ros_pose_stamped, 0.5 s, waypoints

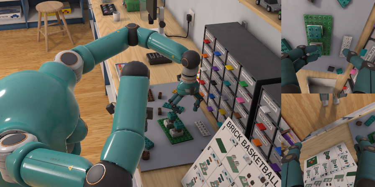R 366 -102 277, 0 1 -100, 9 100 1, 126, tips 0 -75 146, 12 74 147, -12 74 147. L 526 293 108, -2 -1 -100, 92 40 -2, 58, tips 0 44 144, 12 -31 133, -12 -30 132. Base. Camera 446 -827 955, -8 82 -57, 100 9 -1
right_pose: {position: {x: 0.3662, y: -0.1020, z: 0.2771}, orientation: {x: 0.046, y: 0.999, z: 0.004, w: 0.000}}
right_gripper: {position: 0.1261}
right_thumb: {thumb_x: 0.0000, thumb_y: -0.0749, thumb_z: 0.1456}
right_index: {index_x: 0.0115, index_y: 0.0736, index_z: 0.1467}
right_middle: {middle_x: -0.0115, middle_y: 0.0736, middle_z: 0.1467}
left_pose: {position: {x: 0.5256, y: 0.2930, z: 0.1078}, orientation: {x: -0.550, y: -0.835, z: 0.009, w: 0.005}}
left_gripper: {position: 0.0582}
left_thumb: {thumb_x: 0.0000, thumb_y: 0.0444, thumb_z: 0.1443}
left_index: {index_x: 0.0115, index_y: -0.0315, index_z: 0.1328}
left_middle: {middle_x: -0.0115, middle_y: -0.0304, middle_z: 0.1317}
base: {forward: 0.0000, left: 0.0000, turn_left: 0.000}

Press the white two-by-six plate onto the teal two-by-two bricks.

right_pose: {position: {x: 0.3664, y: -0.1020, z: 0.2771}, orientation: {x: 0.046, y: 0.999, z: 0.004, w: 0.000}}
left_pose: {position: {x: 0.5634, y: 0.3137, z: 0.0977}, orientation: {x: -0.558, y: -0.830, z: 0.006, w: 0.003}}
left_gripper: {position: 0.0388}
left_thumb: {thumb_x: 0.0000, thumb_y: 0.0305, thumb_z: 0.1352}
left_index: {index_x: 0.0115, index_y: -0.0249, index_z: 0.1297}
left_middle: {middle_x: -0.0115, middle_y: -0.0243, middle_z: 0.1295}
